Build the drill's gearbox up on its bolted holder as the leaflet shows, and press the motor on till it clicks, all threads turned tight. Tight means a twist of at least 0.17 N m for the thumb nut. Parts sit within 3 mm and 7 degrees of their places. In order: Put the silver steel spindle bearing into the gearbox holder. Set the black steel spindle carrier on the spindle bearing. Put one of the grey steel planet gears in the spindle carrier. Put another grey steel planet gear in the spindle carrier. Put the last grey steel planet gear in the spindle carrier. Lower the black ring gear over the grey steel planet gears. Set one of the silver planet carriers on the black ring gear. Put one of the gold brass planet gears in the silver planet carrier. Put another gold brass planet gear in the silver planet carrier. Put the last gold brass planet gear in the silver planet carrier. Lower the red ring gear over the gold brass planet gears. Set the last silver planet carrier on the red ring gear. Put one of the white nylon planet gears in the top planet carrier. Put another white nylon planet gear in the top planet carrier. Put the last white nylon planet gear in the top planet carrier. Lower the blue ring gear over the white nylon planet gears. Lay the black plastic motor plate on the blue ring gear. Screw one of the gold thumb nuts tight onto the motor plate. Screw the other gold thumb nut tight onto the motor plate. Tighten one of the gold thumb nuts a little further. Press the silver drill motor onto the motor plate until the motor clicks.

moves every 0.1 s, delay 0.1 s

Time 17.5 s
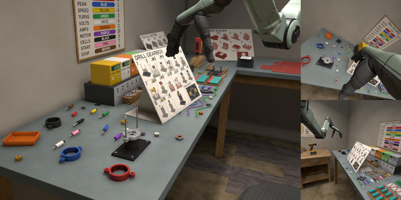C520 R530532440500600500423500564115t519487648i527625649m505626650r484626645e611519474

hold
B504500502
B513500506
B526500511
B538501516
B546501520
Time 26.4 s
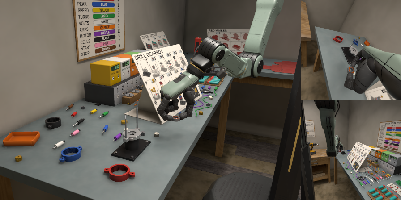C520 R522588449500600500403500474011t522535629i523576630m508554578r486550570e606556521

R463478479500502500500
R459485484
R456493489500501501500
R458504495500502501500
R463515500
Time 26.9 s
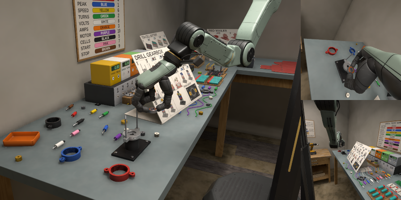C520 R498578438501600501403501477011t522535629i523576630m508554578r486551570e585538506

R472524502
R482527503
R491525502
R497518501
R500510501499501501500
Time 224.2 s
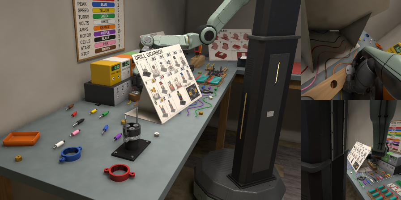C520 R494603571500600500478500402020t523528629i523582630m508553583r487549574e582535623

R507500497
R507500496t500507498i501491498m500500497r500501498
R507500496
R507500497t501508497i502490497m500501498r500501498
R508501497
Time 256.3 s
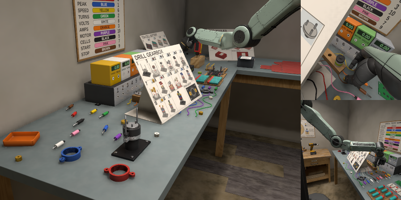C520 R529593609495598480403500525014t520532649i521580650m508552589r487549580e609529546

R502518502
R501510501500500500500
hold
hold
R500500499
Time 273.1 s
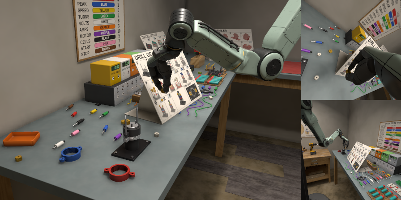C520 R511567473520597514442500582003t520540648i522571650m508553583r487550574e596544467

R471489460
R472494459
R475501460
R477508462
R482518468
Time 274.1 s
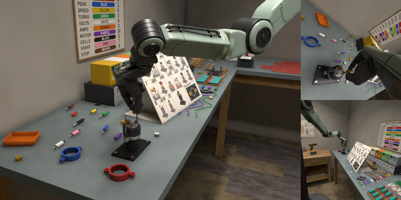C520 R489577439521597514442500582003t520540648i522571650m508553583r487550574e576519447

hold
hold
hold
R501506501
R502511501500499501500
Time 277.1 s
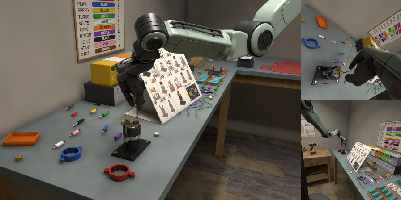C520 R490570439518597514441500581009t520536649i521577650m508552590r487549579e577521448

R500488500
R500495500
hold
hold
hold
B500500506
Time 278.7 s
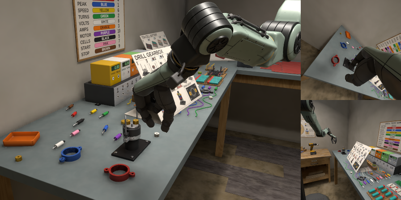C520 R508566387514597519419500558009t520536649i521577650m508552590r487549579e586520424

B500500553
B500500546
B500500538
B500500529
B500500518
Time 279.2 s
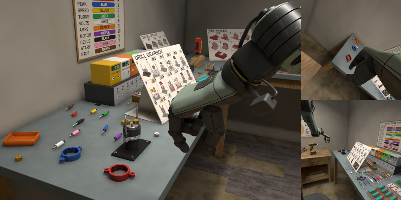C520 R525566361510597522410500543009t520536649i521577650m508552590r487549579e596520410

R499500501 B500500508
R499500502 B504500506
B512500513
R499500501 B521500525
R498500500 B529501535
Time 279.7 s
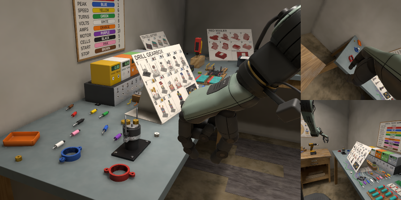C520 R527565356509597522408500538009t520536649i521577650m508552590r487549579e597520408

B536501544
R500500499 B542502550
B546502557
B549503560
B550503561
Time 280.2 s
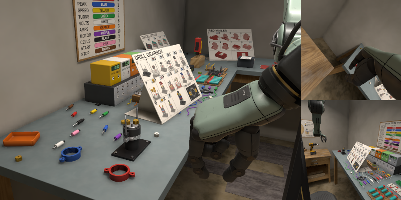C520 R530565338504597523402500518009t520536649i521577650m508552590r487549579e587520404

R500501499 B550503559
B548503556
B544502553
B538502546
B532502539
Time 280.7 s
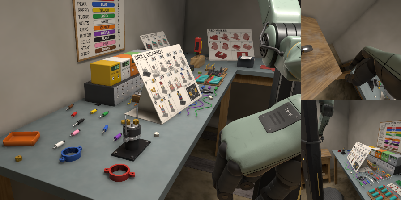C520 R536566322499597524400500498009t520536649i521577650m508552590r487549579e579520398

R501499501 B525501529
B516501518
B507501508
R500499501
hold
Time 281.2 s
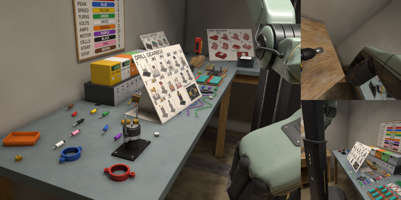C520 R538566316498597524400500490009t520536649i521577650m508552590r487549579e575520395

hold
hold
hold
hold
hold
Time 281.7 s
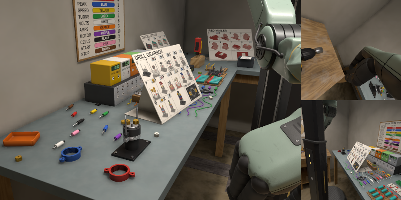C520 R538566316498597523400500490009t520536649i521577650m508552590r487549579e575520395

R492502507t500497500i499503500 B500500500
R481504514499499500500
R471507522t500497500
R465509528499499500500
R461510531499499500500
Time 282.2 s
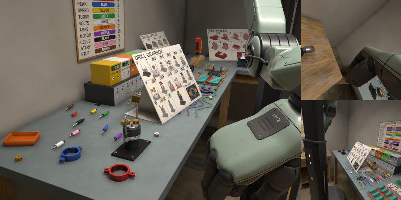C520 R529568323497597522401500489013t519533649i520579650m508552590r487549579e572526400

R459510531499498500500
R459510531499498500500
R459511532499499500500
R459511532499499500500
R459510532499499500500
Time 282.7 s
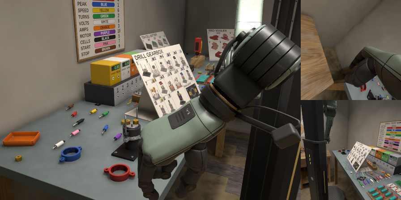C520 R504574342498598520401500486014t519533649i520579650m508552590r487549579e561540418

R459510532498498500500
R459510532
R459510532499499501500
R459510532499498501500
R459511532498498500500
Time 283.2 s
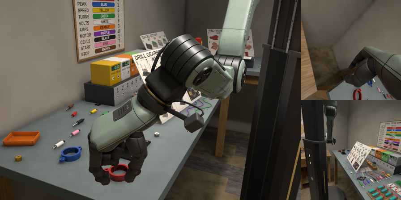C520 R483579358497598517401500483014t519533649i520579650m508552590r487549579e555545429

R458510532
R459510531499499501500
R459510531498498501500
R459510532
R459510532499499500500
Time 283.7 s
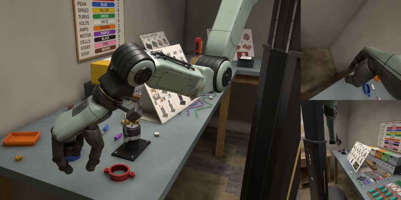C520 R457586377497599514402500480014t519533649i520579650m508552590r487549579e546547440

R459511532499498500500
R459510532498498501500
R459510531498499501500
R459510531498499500500
R459510532
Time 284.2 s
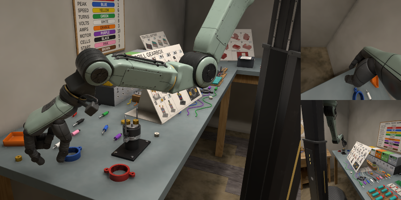C520 R436591393498599512403501477014t519533649i520579650m508552590r487549579e537545445

R458509532499498501500
R459510531498498501500
R459510531498499501500
R461509529499499501500
R465508526499498501500
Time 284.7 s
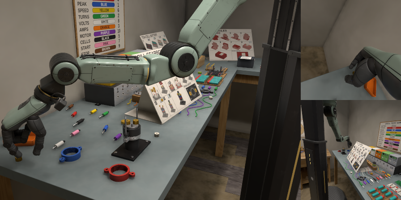C520 R411598412498600509403500474014t519533649i520579650m508552590r487549579e520536451

R474506520
R482503514499500500500
R491501506
hold
hold
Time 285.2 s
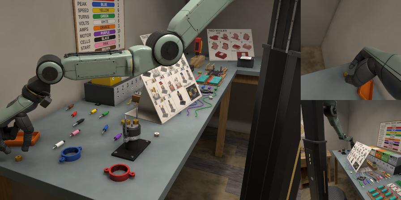C520 R402600419498600508404500473014t519533649i520579650m508552590r487549579e512530453

hold
hold
hold
R500507501
R501514502
R501515502500500501500
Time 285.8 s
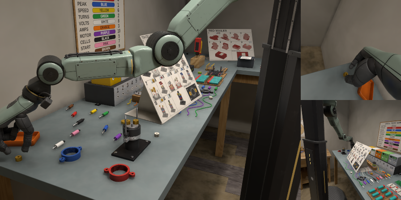C520 R402601418498600508404500473014t519533649i520579650m508552590r487549579e512530453

R500513501
R500508500
R500502500
hold
Ri500501500
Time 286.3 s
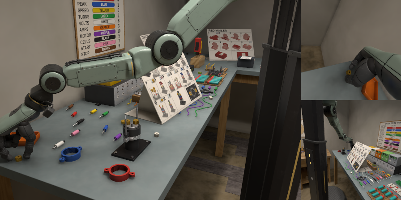C520 R402606419497600508404499473014t519533649i520579650m508552590r487549579e511530453

Rt500502500i500498500
Rt500505500i501495500
hold
Rt500504500i501494500
Rt500504500i501494500
Ri501494500
Rt500504500i501493500
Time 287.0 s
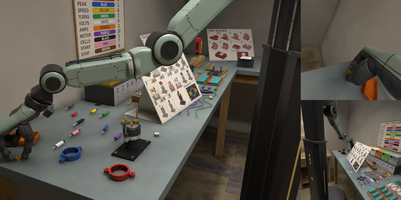C520 R402606419497600508404499473006t520538649i521574651m508552590r487549579e512530453

Rt500501500i500497499
Rt500503499i500495498m500500498r500500498
Rm500500496r500500497
Rt500506499i501493499r500500496
Ri501494499m500500496r500500497
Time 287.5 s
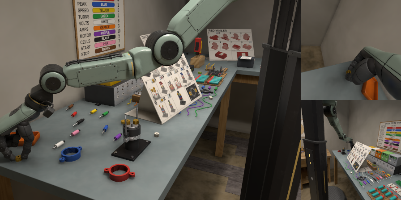C520 R402606419497600508404499473003t519539649i521571650m508553587r487549577e512530453

R501500500m500500497r500501497
R500497500
R500492500
R501488501
R504487502
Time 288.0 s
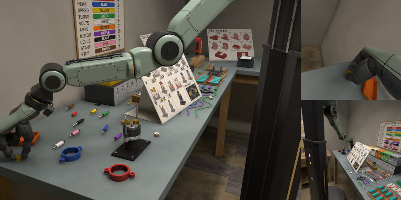C520 R402604419497600508404499473003t519540649i521571651m508553584r487550574e512531453

R511485506500501500500
R519485510500502500500
R526485512500503499500
R531485514501503499500
R534486515501503500500
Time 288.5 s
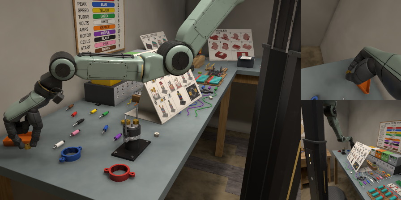C520 R410596423497600508403499475003t519540649i521570651m508553584r487550574e522540457

R538486514500504499500
R542485514500505499500t502505499m500500499
R545485514501505499500
R549485512501505499500
R550485510500505499500
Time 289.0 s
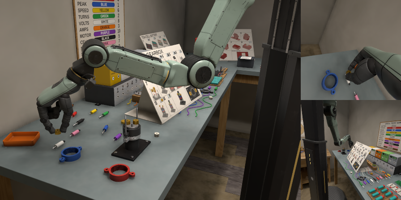C520 R432588431497600508401498483003t519539649i521570651m508553583r487550574e542552463

R551486508500505498500
R551488506501505498500
R551489503501505498500
R552489500500505499500
R552490499500505499500
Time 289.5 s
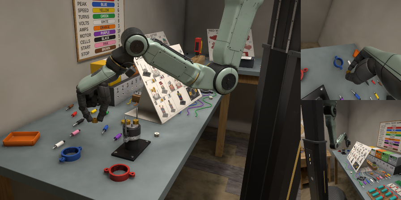C520 R461580435498600508400499493003t520539649i521570651m508553583r487550574e564558469

R546493498501505498500
R539496496501504498500
R530501495500503499500
R521505496500502499500
R511504498
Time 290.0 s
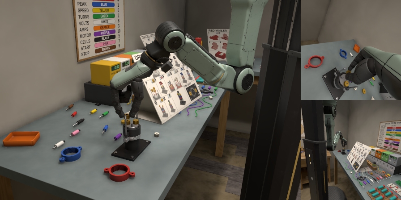C520 R484577434499600508400498501003t520539649i522570651m508553583r487550574e580560475

R503502500
hold
R500500500
R500500499
R500504498500501500500
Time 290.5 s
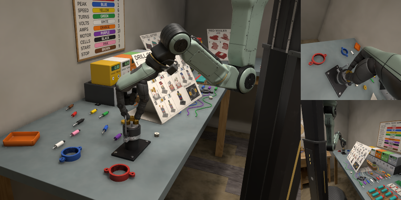C520 R487578434500600509400500502003t520539649i522570651m508553583r487550574e581560476

R499509498500501499500
R499510498
R499507499
R500506500
R500505501t500504499i501496499
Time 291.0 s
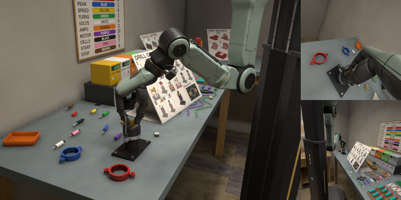C520 R487582433501600509400501502000t520541649i522568650m508553583r487550574e581560476

R500504501
hold
hold
R501502501t500501500i500499500
R501500501t500501500i499500500
Rt500499500i500501500
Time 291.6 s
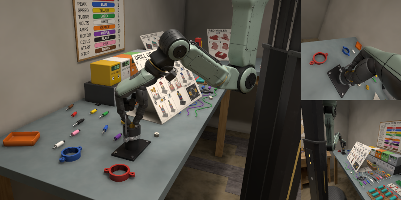C520 R487582433500600509400500502000t520543649i522567650m508553583r487550574e582560477

R500501500
Rt500498500i500501500
Rt500498500i500502500
R500500500t500494500i499505500
R500494500t500493500i499509500m500500503r500499503
R500486500t499495500i498509500m500499504r500499504
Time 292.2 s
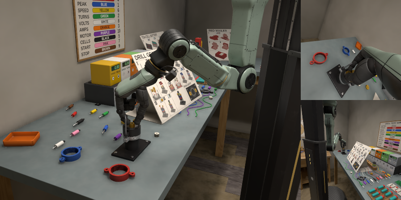C520 R487582433501600509400501503004t520539649i522570650m508553583r487550574e582560477

R500478500t499499500i499505500m500499504r500499505
R500474501m500500503
R500478500i500499500m500500503r500500502
R499483500m500501502
R500490500
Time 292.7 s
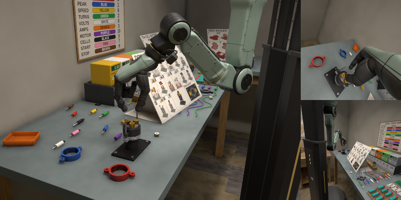C520 R487571433500600509400500502009t519536649i521577650m508552589r487548579e577559473

hold
hold
R499497498500497500500t500498500i500502500
R499496495500494500500t500495500i499505500
R498498493501490500500t500491500i499509500
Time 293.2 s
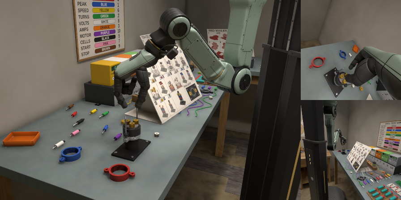C520 R487568432500600509400500498012t519534649i521578650m508553589r487548579e575559472

R498501490501487500500t500489500i499511500
R498504489501485501500t500489500i499511500
R498506488502483501500t500489500i499511500
R498508488502483500500t500489500i499511500
R498509488501483500500t500489500i500511500
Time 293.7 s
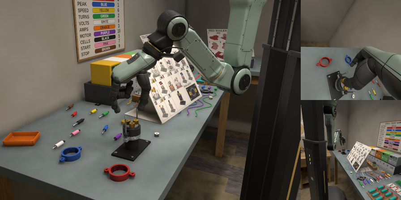C520 R486570426497599512404500472034t519520649i519593650m508553589r487548579e575559472

R498509488501483501500i500507500
R498509488501482501500
R498510487500482501500
R498510488500483501500
R498511488501483501500
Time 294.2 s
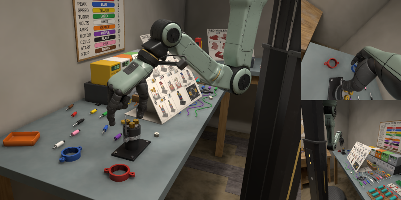C520 R484576419491599512421501438047t519511649i519601650m508553589r487548579e575559473

R498511488501483502500
R498511488500483502500
R499511488500483501500
R498512488501483501500
R498513488501482502500
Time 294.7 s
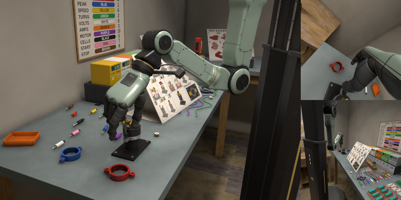C520 R483581412485598511443500418047t519511649i519601650m508553589r487548579e574559472

R498513488500482502500
R498513489500483501500
R498513489500483501500
R498514488500483502500
R498515489500484502500
